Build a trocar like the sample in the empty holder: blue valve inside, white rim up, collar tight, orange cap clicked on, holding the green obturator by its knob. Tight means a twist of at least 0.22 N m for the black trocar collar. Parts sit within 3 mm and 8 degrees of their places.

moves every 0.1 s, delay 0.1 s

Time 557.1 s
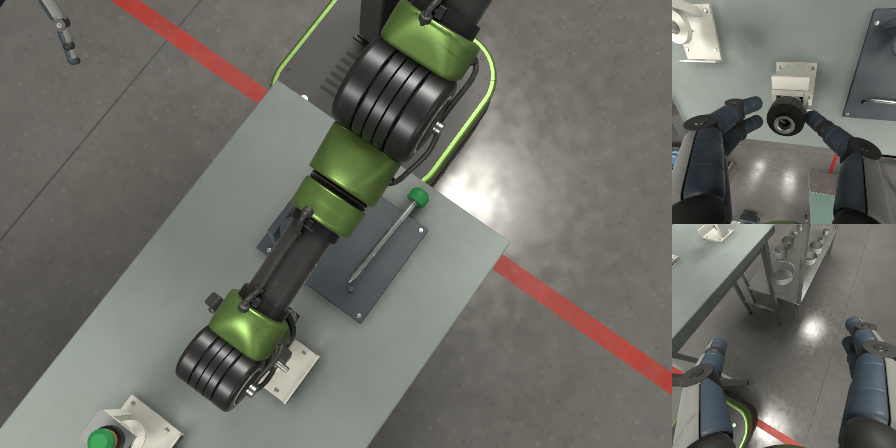C578 R383792380488561422401498513126t500425646i512574647m488574647e454742450 L478784264493599487547514587046t500532645i512468647m488469646e520698324

L502498503500433500500
L501498502500432500500
L501499502500432501500
L501499501500432501500
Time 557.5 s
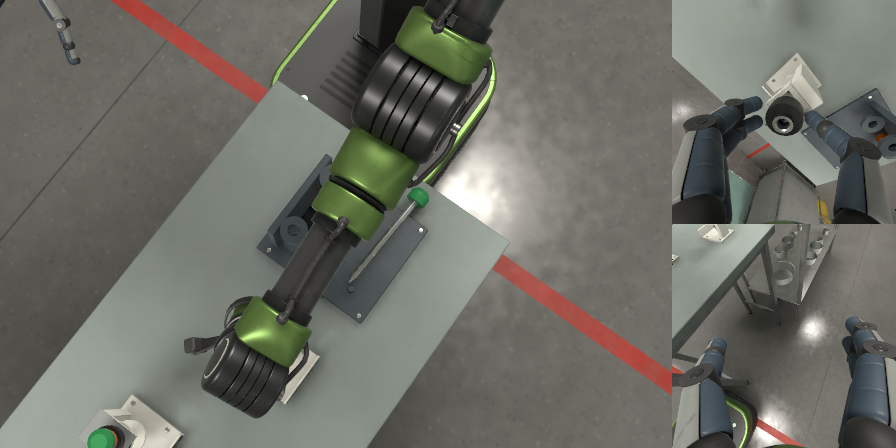C578 R383792380488561422401498513126t500425646i512574647m488574647e454742450 L478784264507599487459515590046t500532645i512468647m488469646e525707328

L501500501500433501500
L500499501500433501500
L500499501500432501500
L500499500500432501500
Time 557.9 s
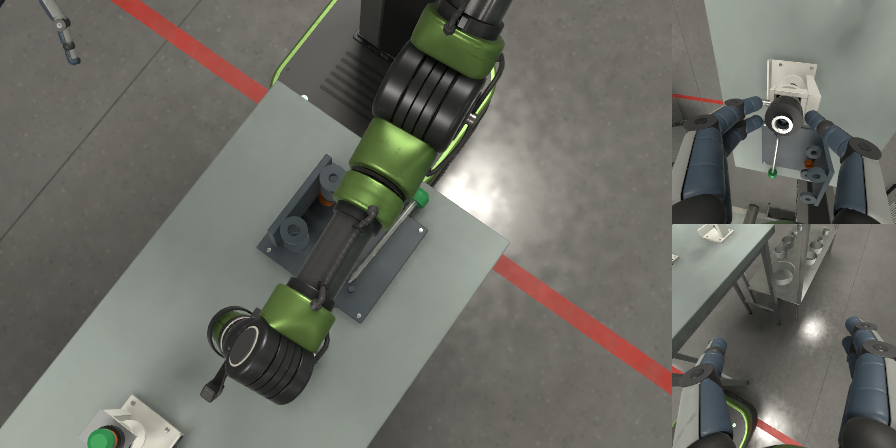C578 R383792380488561422401498513126t500425646i512574647m488574647e454742450 L478784264514599494410515541046t500532645i512468647m488469646e531717334

L501499500500432501500
L501499500499433501500
L501499500499433500500
L500499500499445500500t500492500i500508500m500508500
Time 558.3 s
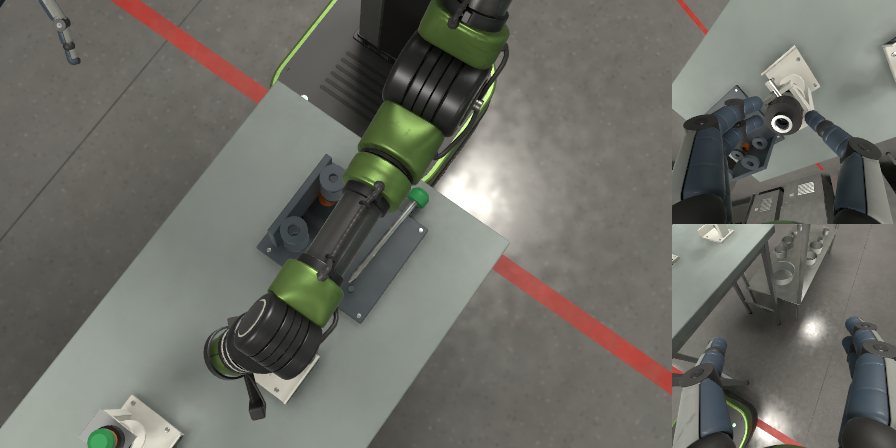C578 R383792380488561422401498513126t500425646i512574647m488574647e454742450 L478783264513599506409515461046t500532645i512468647m488469646e533723341

L499499500499465501500t500498500i500502500m500501500
Lt500493498i500506499m500505499
L501500500500495500500t500495500i500505500m500504500
Lt500496500
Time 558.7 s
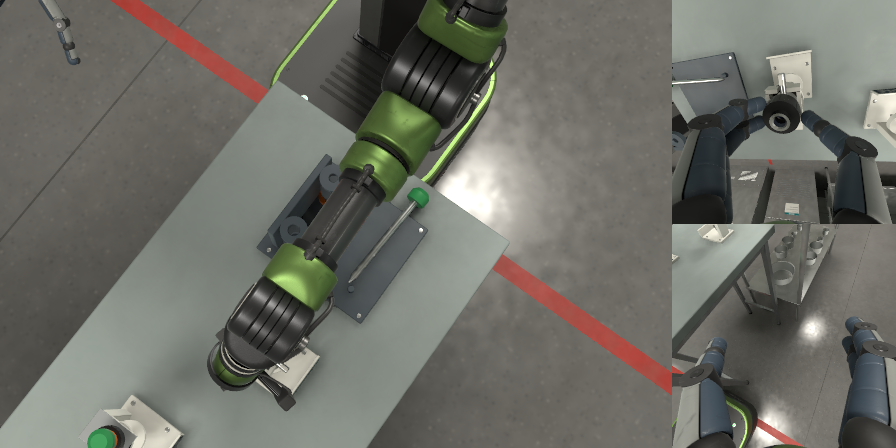C578 R383792380488561422401498513126t500425646i512574647m488574647e454742450 L478783264510599509425514435034t500525644i512474646m488474646e533724343

Lt500502501i500500501m500499501
Lt500496499i500504499m500504499
Lt500489496i500509497m500508497
L501500501500513500500t500485495i500512496m500512497
L501499502500534500500
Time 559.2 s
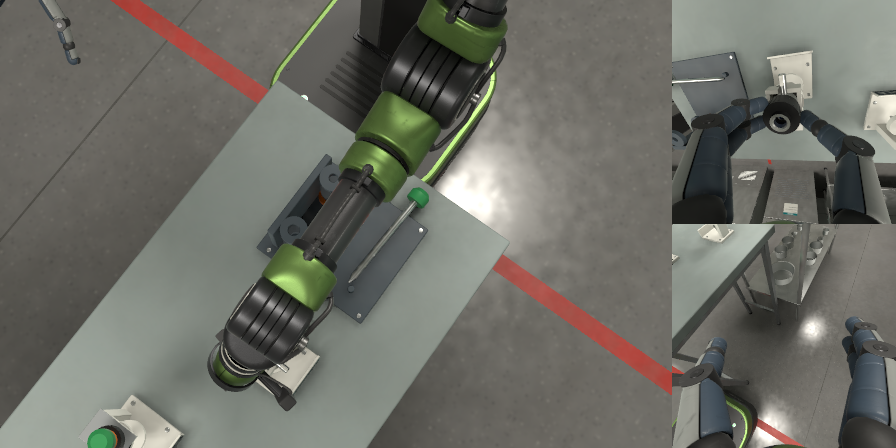C578 R383792380488561422401498513126t500425646i512574647m488574647e454742450 L478784264511599510425514435031t500524644i512475646m488475646e533724342

L501499503500554500500t500486496i500513497m500512497
L500499503500564500500
L500499502500567501500
L501499502500568501500
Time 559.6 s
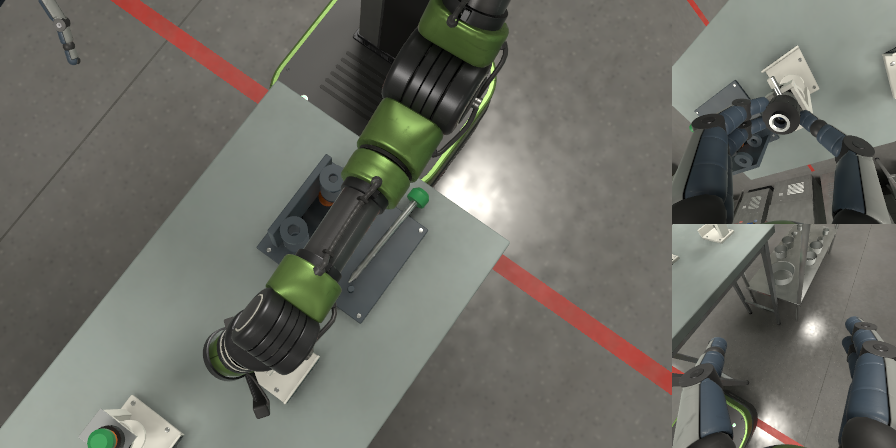C578 R383792380488561422401498513126t500425646i512574647m488574647e454742450 L478784264515599501402515492031t500523644i512476647m488475646e532721338

L501499502501568501500
L502499502501568500500
L502499502501568500500
L502500502501568500500
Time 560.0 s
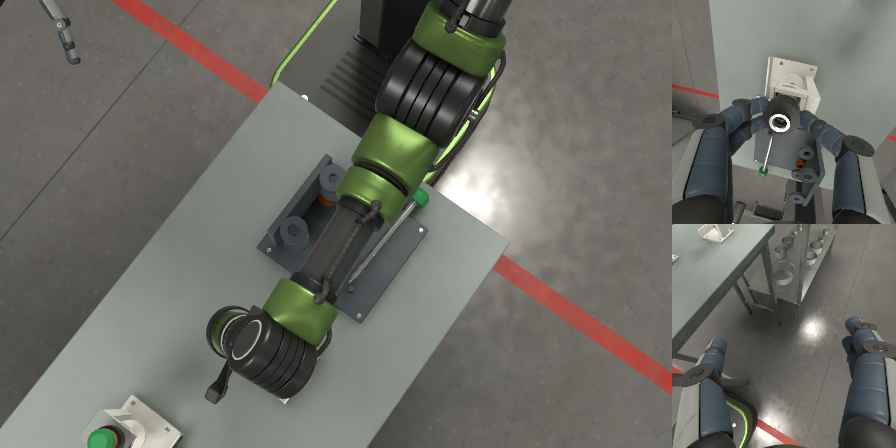C578 R383792380488561422401498513126t500425646i512574647m488574647e454742450 L478784265511599490427515567031t500523644i512476647m488476646e529713331

L503499501501568500500
L503499501501568499500
L503499501500568499500
L503500501500568499500
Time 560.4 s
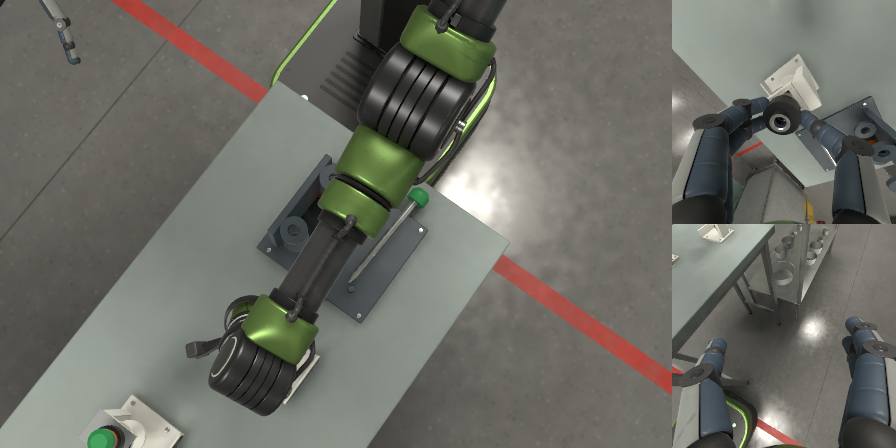C578 R383792380488561422401498513126t500425646i512574647m488574647e454742450 L478784265500599486500514599030t500524644i512476647m488476646e523702325

L503500500500568499500
L503499500500568499500
L503499499499568499500
L502500499499568499500
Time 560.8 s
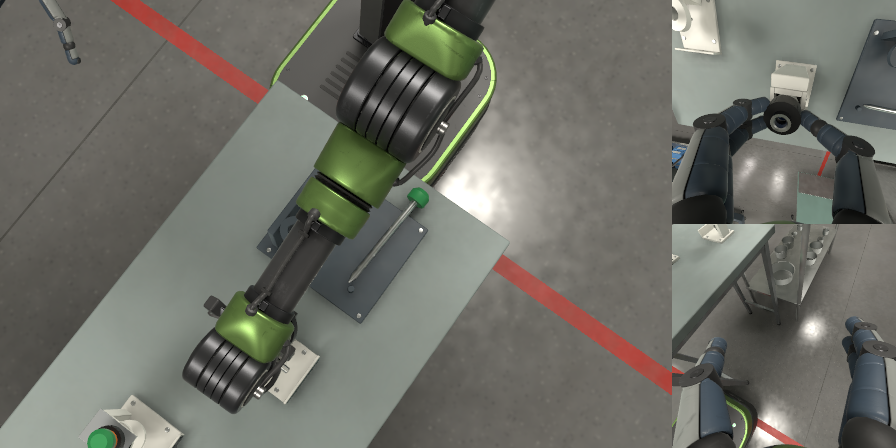C578 R383792380488561422401498513126t500425646i512574647m488574647e454742450 L479784265489599491572514568030t500524645i512477647m488476646e519700326

L502500499499568499500
L501499499499568500500
L501500499498568500500
L501500498498568500500
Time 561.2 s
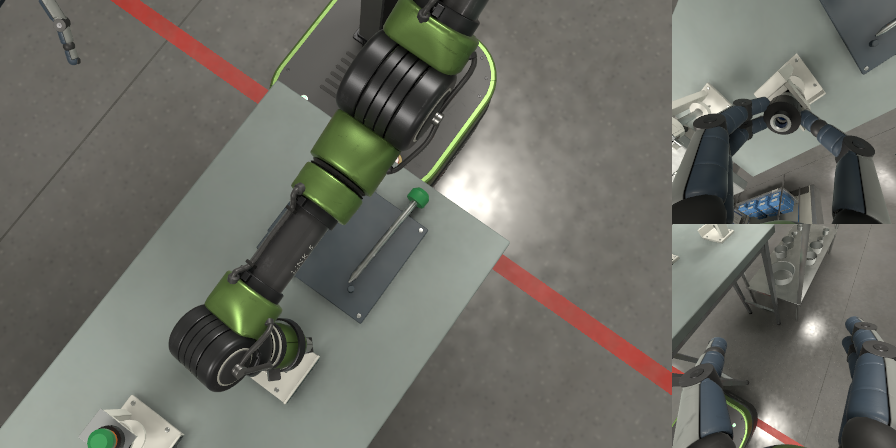C578 R383792380488561422401498513126t500425646i512574647m488574647e454742450 L479784264485599503599515493030t500524645i512477647m488476646e521710333

L500500499498568500500
L499500499498569500500
L499500499499569500500
L499500499499568501500
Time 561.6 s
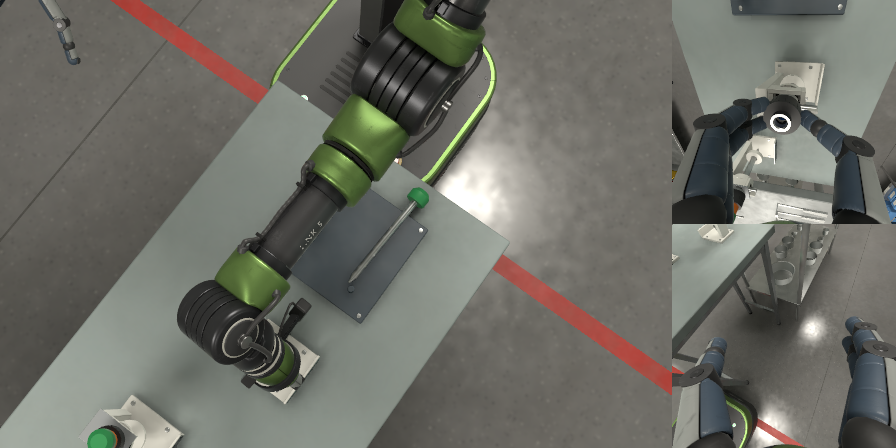C578 R383792380488561422401498513126t500425646i512574647m488574647e454742450 L479784264493599513553515417031t500524645i512476647m488476646e526719340

L499500500499568501500
L499500500499568501500
L499499500499556501500t500492498i500506498m500505499
L500499500499535501500t500500499i500501500m500501500
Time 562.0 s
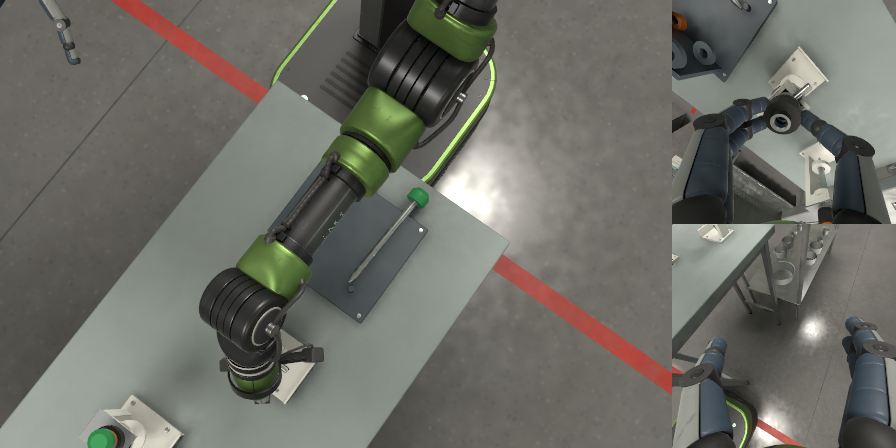C578 R383792380488561422401498513126t500425646i512574647m488574647e454742450 L478784264503599515485515402031t500524645i512476647m488476646e530724343

Lt500502500i500499500m500499500
Lt500503500i500498500m500498500
L501500500500501501500t500504501i500497500m500496500
Lt500505501i500494500m500495500
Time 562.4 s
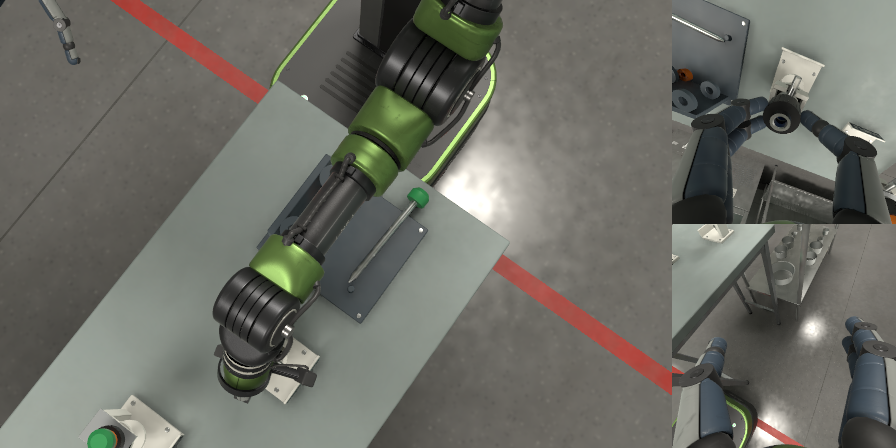C578 R383792380488561422401498513126t500425646i512574647m488574647e454742450 L478784264505599513465514408036t500527644i512473647m488474646e531724344

Li500494500m500495500
Lt500503500i500496499m500497500
Lt500502500i500499500
L501499501500496500500
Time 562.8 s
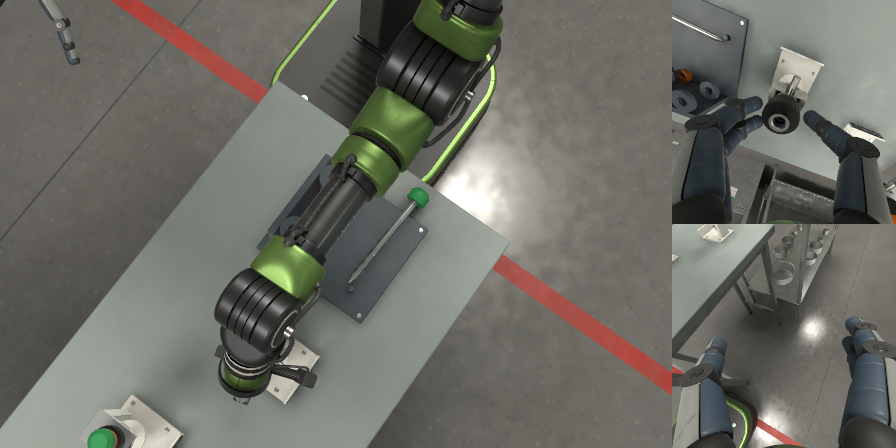C578 R383792380488561422401498513126t500425646i512574647m488574647e454742450 L478784264505599513464514408045t500531645i512468647m488469647e532724344

L502499501500479500500
L502499502500459500500
L503499502500445500500
L502498501500440500500
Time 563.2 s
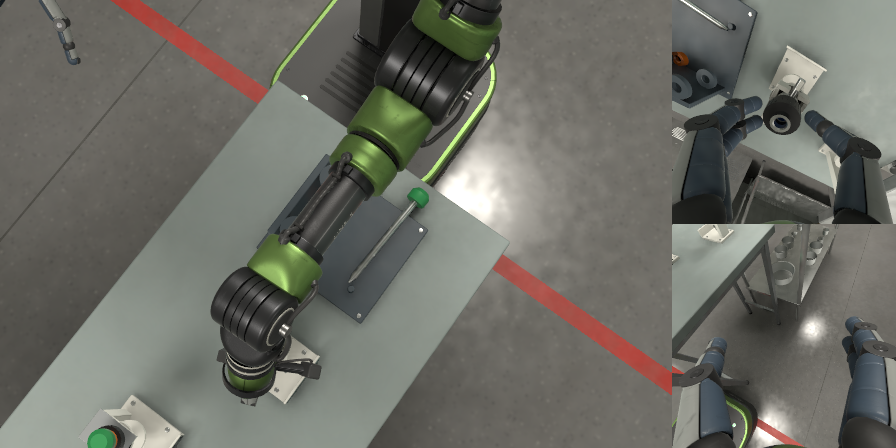C578 R383792380488561422401498513126t500425646i512574647m488574647e454742450 L479784264501599515494515401046t500532645i512468647m488469647e530723344

L502498501499439499500
L502499501499439499500
L502499501499439499500
L502499501500438500500
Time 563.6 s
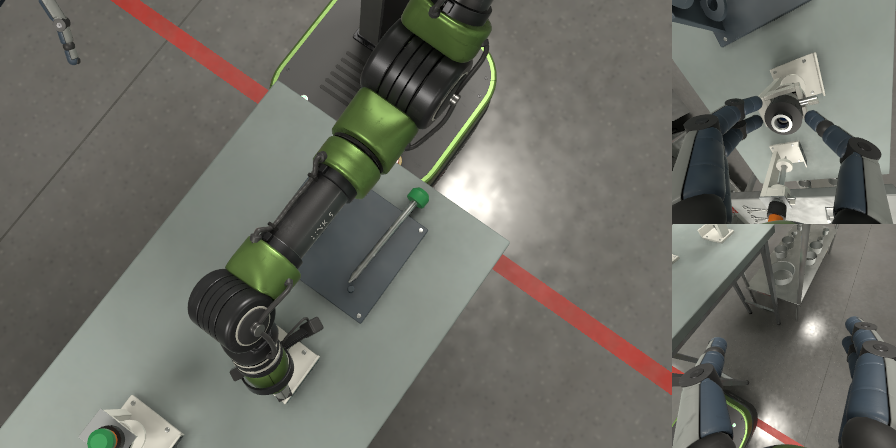C578 R383792380488561422401498513126t500425646i512574647m488574647e454742450 L479784264491599511562514423046t500532645i512468647m488469647e525718340

L502499501500438500500
L502499502500439500500
L502499502500439499500t500501500
L502498502501439499500
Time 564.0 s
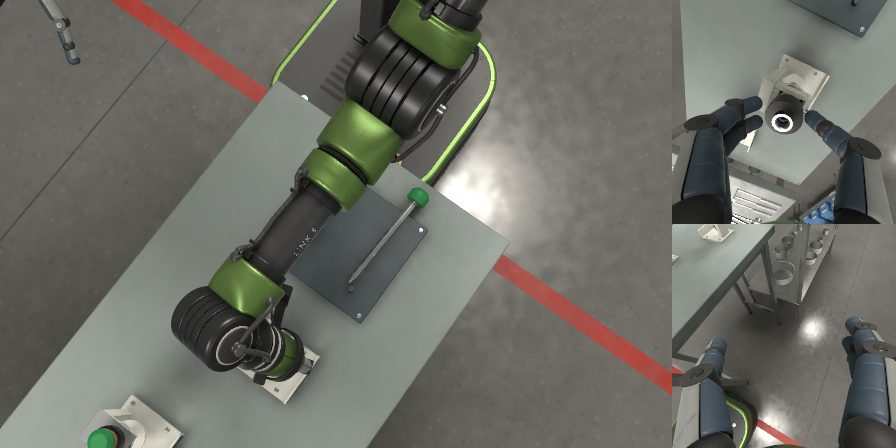C578 R383792380488561422401498513126t500425646i512574647m488574647e454742450 L479784264485599501598515486046t500532645i512468647m488469647e521710333

L502498502501439500500
L502498502500439500500
L502498503500438500500
L502498503500438500500
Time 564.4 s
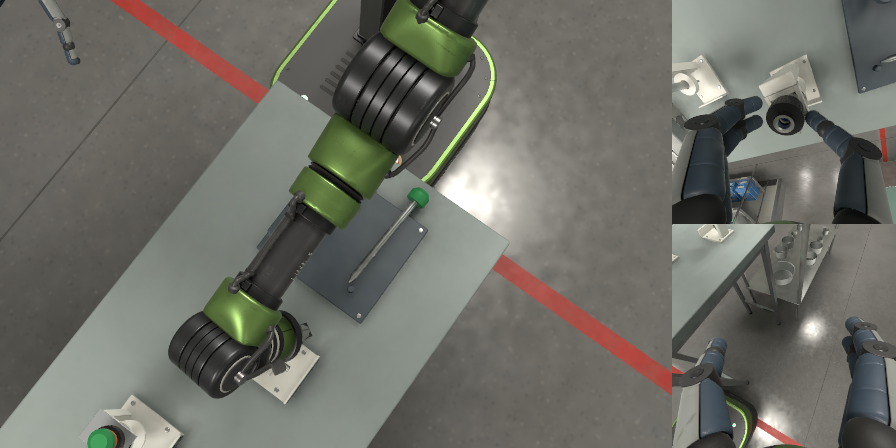C578 R383792380488561422401498513126t500425646i512574647m488574647e454742450 L478784264489599490576515564047t500533645i512468647m488469647e519700326

L502498503501438500500
L502498502501439500500
L501498502501439501500
L501499503500442501500t500496500i500505499m500504500
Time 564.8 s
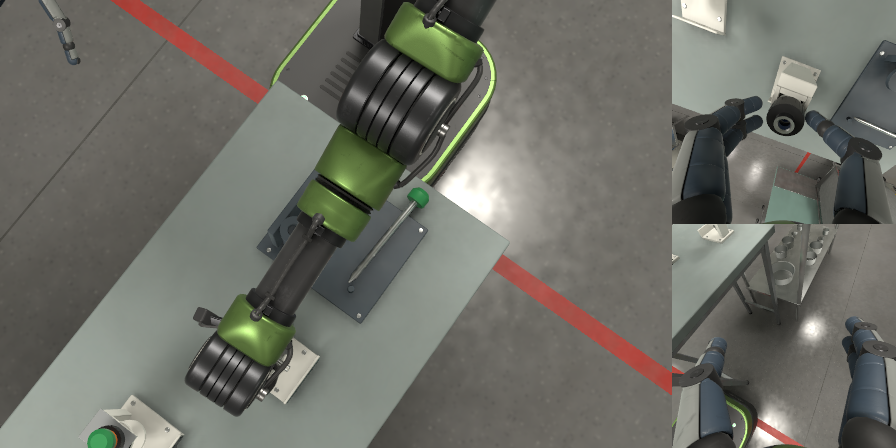C578 R383792380488561422401498513126t500425646i512574647m488574647e454742451 L478784264498599486521514597047t500533645i512468647m488469647e522700325

L502499503500458501500t500489500m500510500
L502499503500478500500i500505500m500505500
L501499502500492500500t500495500i500504500m500505500
Lt500503500i500504500m500500499
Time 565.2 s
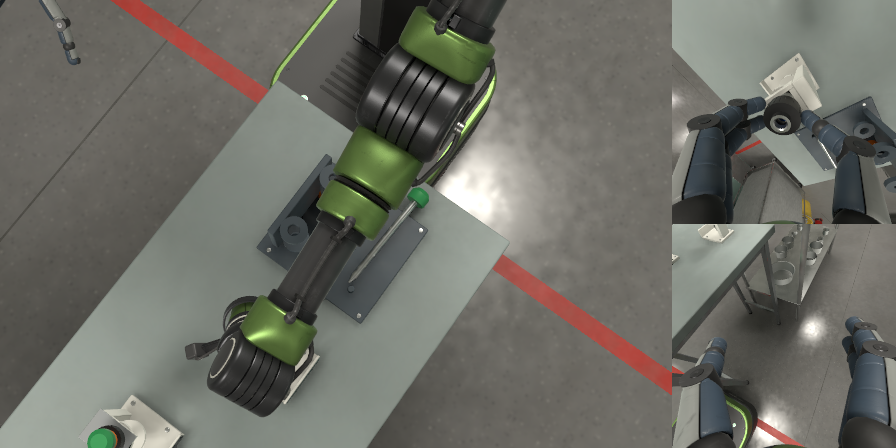C578 R383792380488561422401498513126t500425646i512574647m488574647e454742450 L478784265504599486475514596034t500525646i512473647m488474647e525706327

Li500505500m500501500
Lt500495499i500502500m500503499
Lt500487497i500506498m500508498
Lm500508498
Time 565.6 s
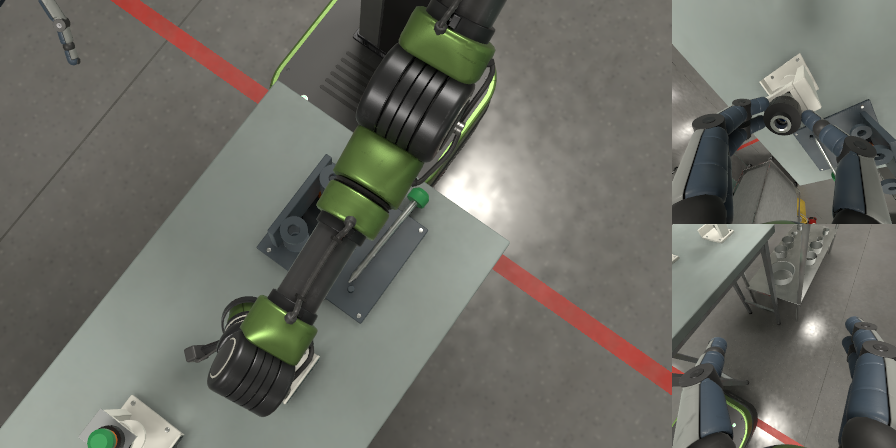C578 R383792379488561422401498513126t500425646i512574647m488574647e454742450 L478784265504599487474514596034t500526646i512476647m488474646e525706327

Lt500488497i500508498m500510498
L502498502t500488496i500509497
Lm500511497
hold
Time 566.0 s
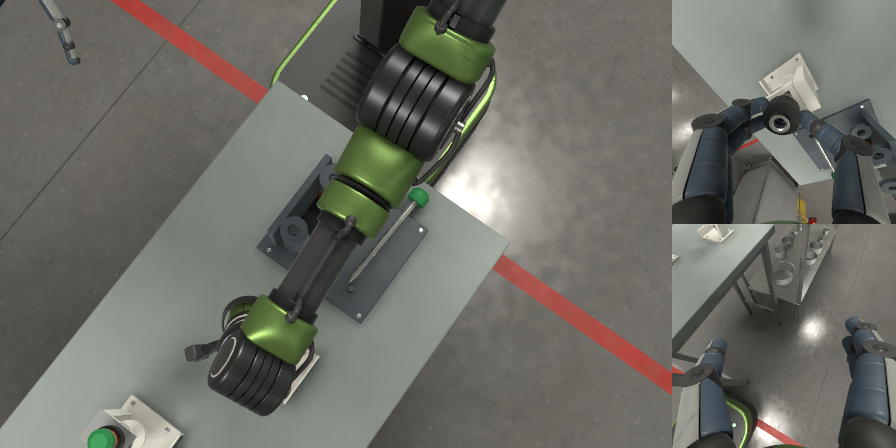C578 R383792380488561422401498513126t500425646i512574647m488574647e454742450 L478784265504599487474514596031t500524645i512476646m488475647e525707328

hold
L502498502500523500500
L503498502500546500500
L503498501500562500500
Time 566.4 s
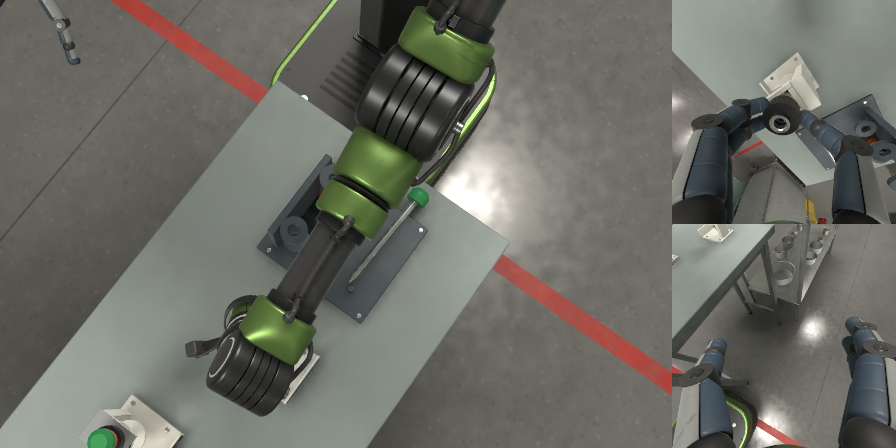C578 R383792380488561422401498513126t500425646i512574647m488574647e454742451 L479784265501599486497514599031t500524645i512476646m488475646e524704326

L503498501500566500500t500487496i500510497m500511497
L503498501500568500500t500485495i500511497m500513496
L503498501500568500500t500483494i500513496m500514496
L503498500500568500500
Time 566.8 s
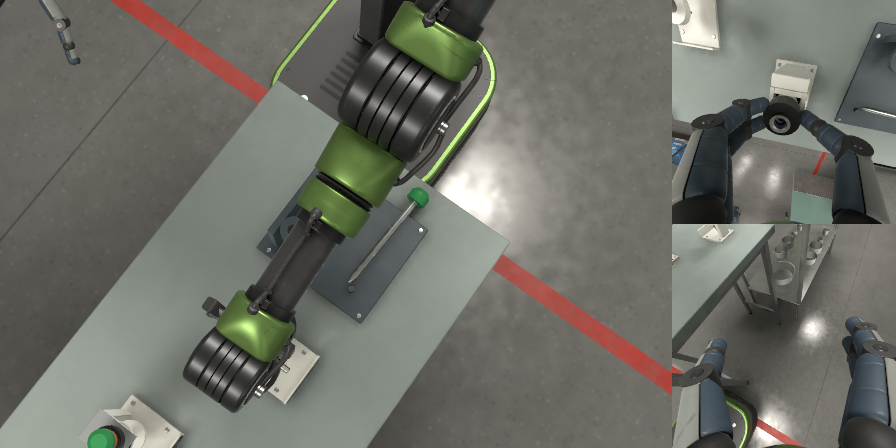C578 R383792379488561422401498513126t500425646i512574647m488574647e454742450 L479784265490599490569514571031t500524645i512476646m488476646e520701326

L503498499499568500500
L502498499499568500500
L501498499499568499500
L501498499499568499500
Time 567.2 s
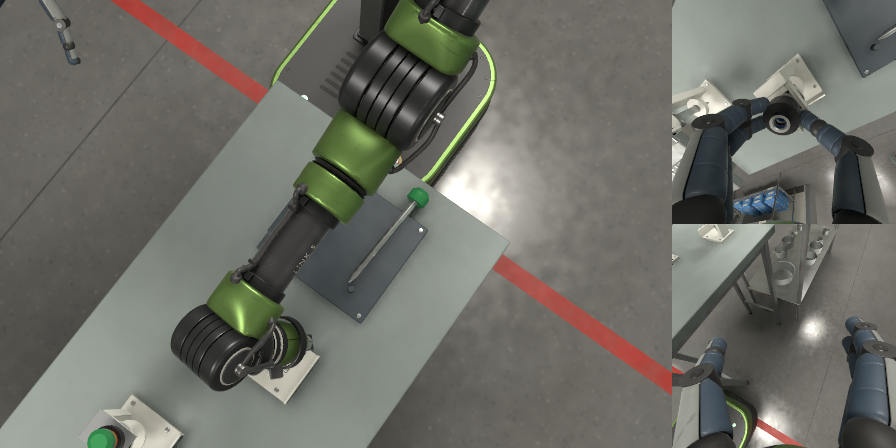C578 R383792380488561422401498513126t500425646i512574647m488574647e454742450 L479784265485599501599515497030t500524645i512476646m488476646e521709333

L500498499499568500500
L499498499499568501500
L499498499499565501500
L499498499498546501500
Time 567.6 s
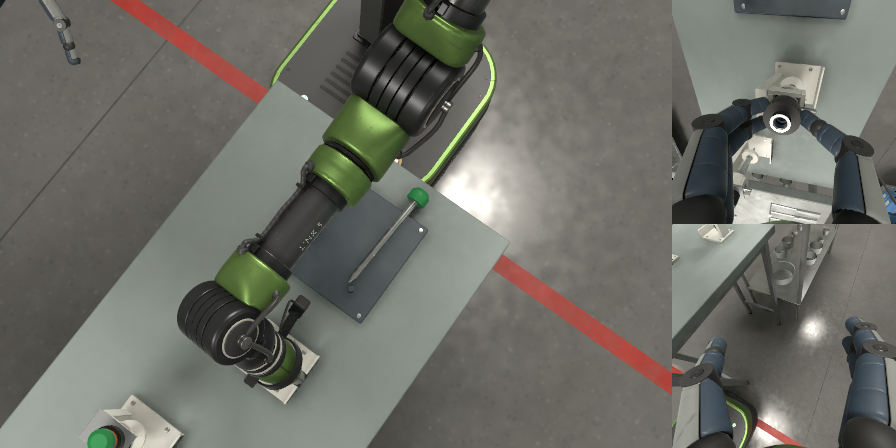C578 R383792379488561422401498513126t500425646i512574647m488574647e454742450 L479784264491599512567515427031t500524645i512476646m488476646e525718339

hold
L501499501499509501500
hold
Lt500484495i500516496m500510497
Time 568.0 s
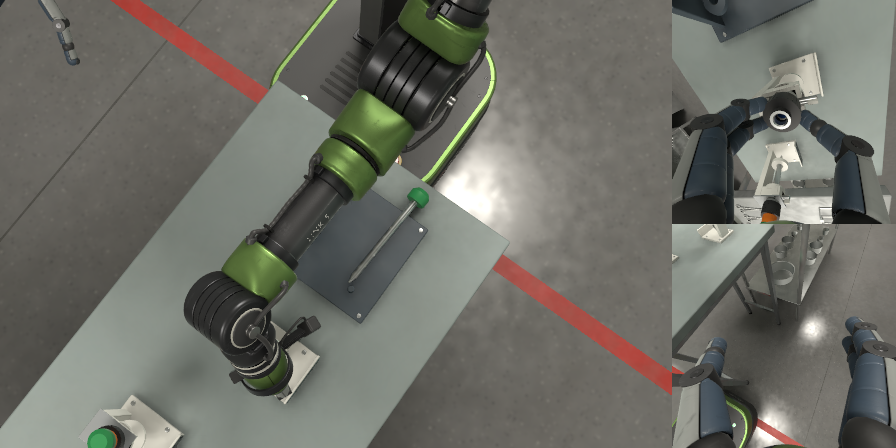C578 R383792380488561422401498513126t500425646i512574647m488574647e454742451 L478784264493599512550514415030t500524645i512474646m488478646e526720341

Lt500488497i500512497m500508498
L502499502500499500500t500496499i500504499m500503499
L502499502500497500500t500501500i500499500m500499500
L502499502500496500500t500502500i500498500m500498500
L503499502500495501500t500503500i500497500m500497500
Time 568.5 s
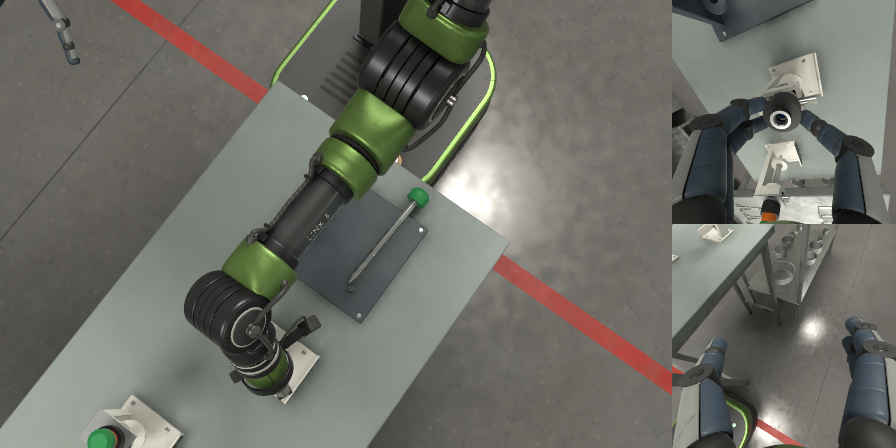C578 R383792380488561422401498513126t500425646i512574647m488574647e454742451 L479784264493599511553513416034t500526645i512473647m488475646e526720341

L502499502500496501500t500504500i500496500m500496500
L502497501500496501500t500507500i500496500m500493500
L501487501500497501500i500497500
L502476503500496502500i500498500
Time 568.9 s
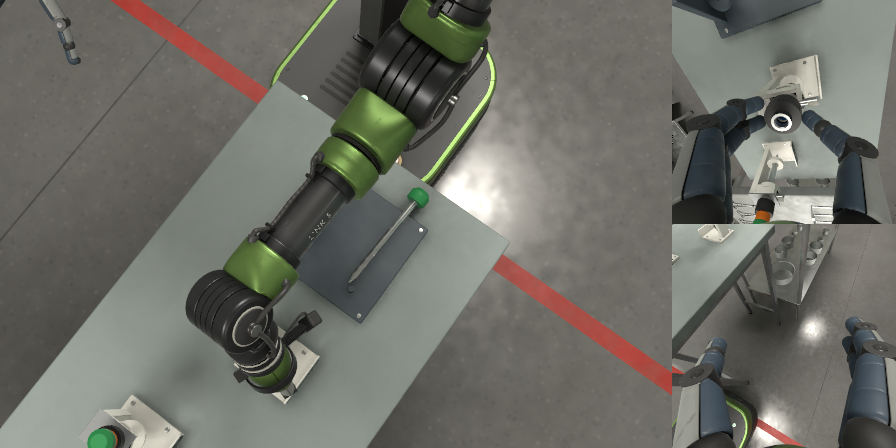C578 R383792380488561422401498513126t500425646i512574647m488574647e454742450 L479783264492599511556514419044t500531645i512469647m488471647e526720341

L507470511500492506500
L513473520500487509500i500501500m500501500
L519484526501484512500t500495499i500504499m500504499
L520495528503482514500t500497501i500504500m500503500
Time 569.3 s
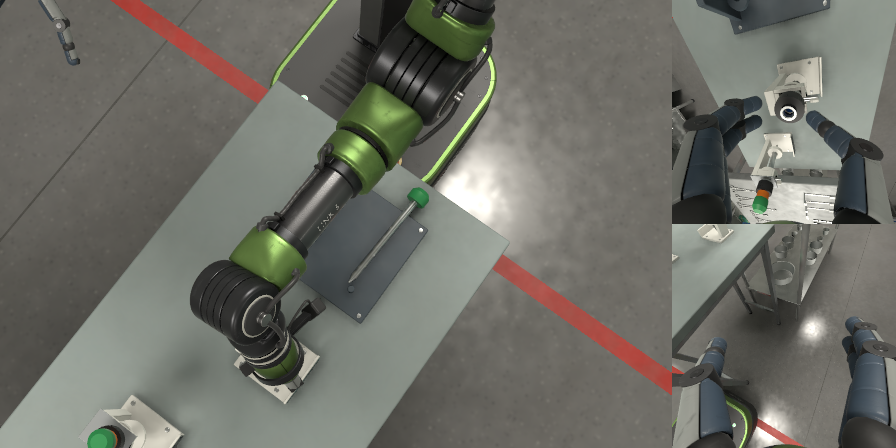C578 R383792379488561422401498513126t500425646i512574647m488574647e454742450 L481774268483598509564518425048t500533645i512468647m488468647e532727347

L520505527504482515500t500496501i500504500m500504500
L519511526505483515500t500498500i500502500m500502500
L518514525506484515500t500491498i500507499m500507499
L517516525507485516500t500497500i500502500m500502500
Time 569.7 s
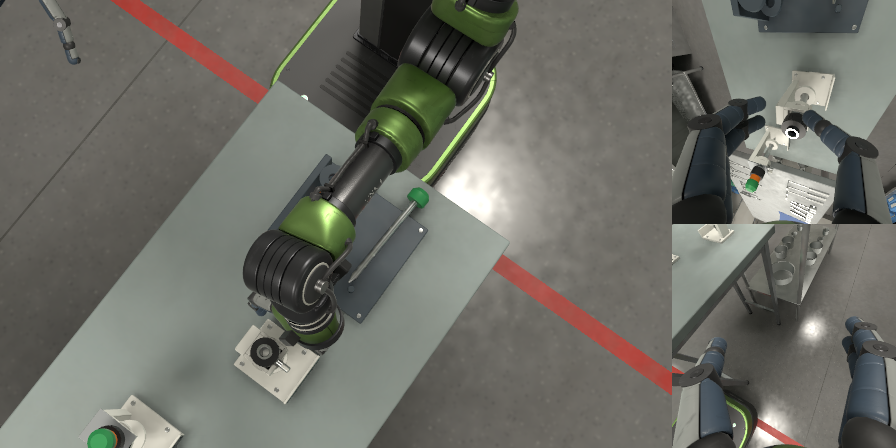C578 R383792380488561422401498513126t500425646i512574647m488574647e454742450 L487776277464593507574533441039t500529645i512473646m488472646e542735356

L517517525508485516500t500501500i500499500m500500501
L517518525509485516500t500503501m500498501
L517518524511486515500
L516519523513487514500
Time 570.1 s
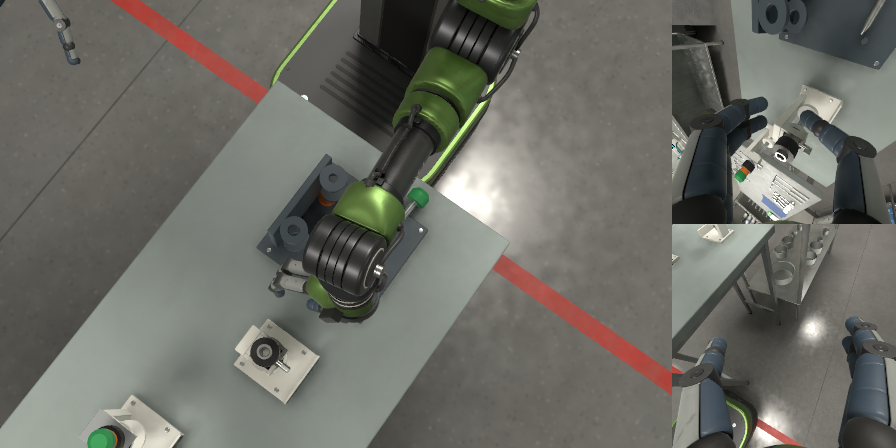C578 R383792380488561422401498513126t500425646i512574647m488574647e454742450 L492782286445583507575553459037t500527645i512473646m488474647e551740366

L515519522515487512500
L514519522516488511500
L514518521517488509500
L513517520518489508500
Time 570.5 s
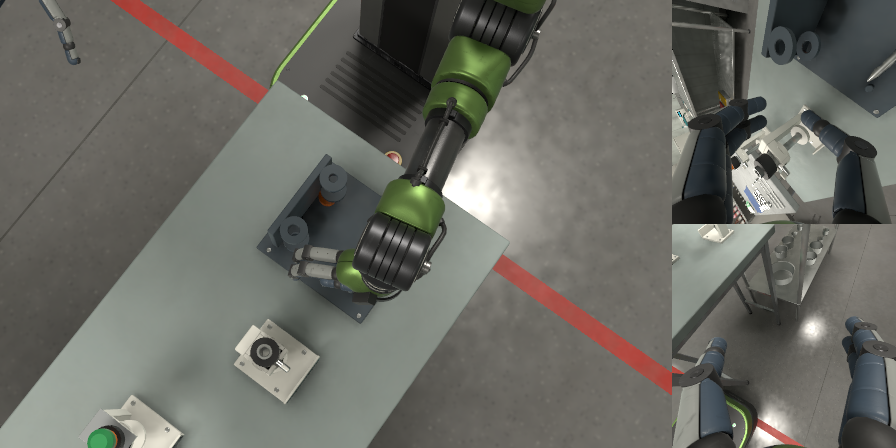C578 R383792380488561422401498513126t500425646i512574647m488574647e454742450 L497788294432572512570569482037t500528645i512473646m488474647e556742371

L512517520519489506500
L512517519520489505500
L511516518521489503500
L510515518521490503500
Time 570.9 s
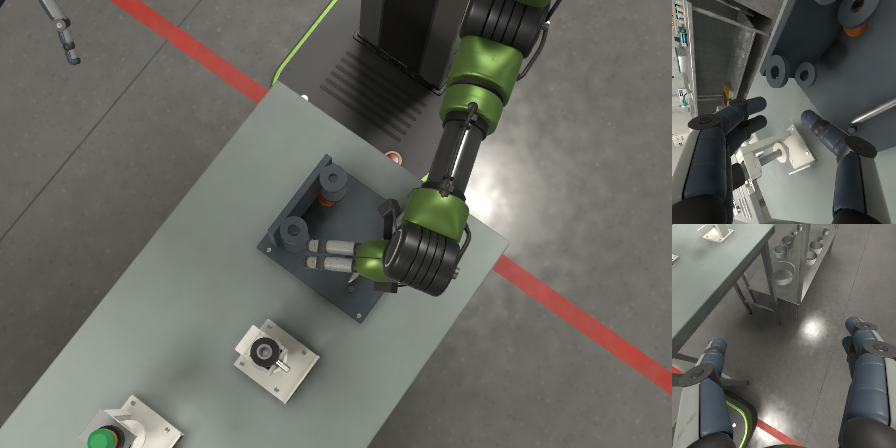C578 R383792380488561422401498513126t500425646i512574647m488574647e454742450 L501794301425563517565575508037t500528645i512473646m488474647e558743372

L509515517521490502500
L509515517520490501500
L508514516520490500500
L508514516520489499500
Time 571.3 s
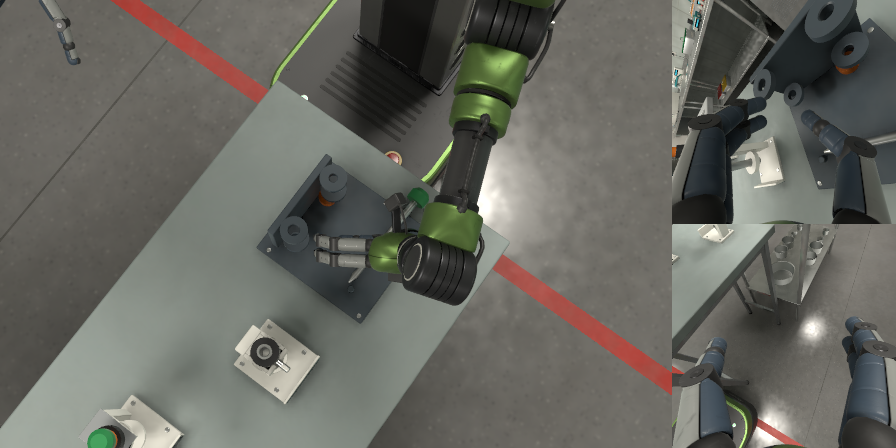C578 R383792379488561422401498513126t500425646i512574647m488574647e454742450 L503800307421557523561571535037t500528645i512473646m488474647e559742370

L507514515521489499500
L507515515520489499500
L506514515520489498500
L507515516520489498500
